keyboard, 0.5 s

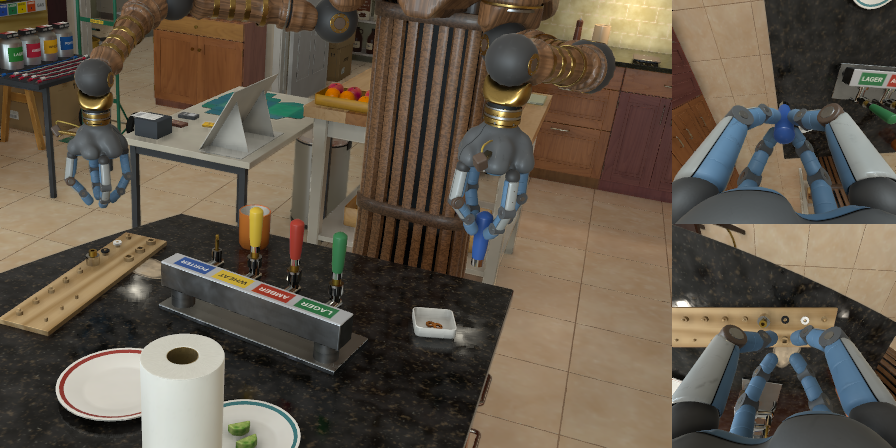R -498 696 1666, 1 100 0, 89 -1 46, 32, tips 0 -26 179, 26 0 179, 0 25 178, -26 0 179. L 294 500 1196, 0 100 0, -94 0 -34, 22, tips 0 21 178, 20 1 179, 0 -21 178, -22 0 178. Base. Camera 860, 3 40 92, 100 -8 0

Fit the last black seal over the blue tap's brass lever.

R> f80 q4 x1 L> x15
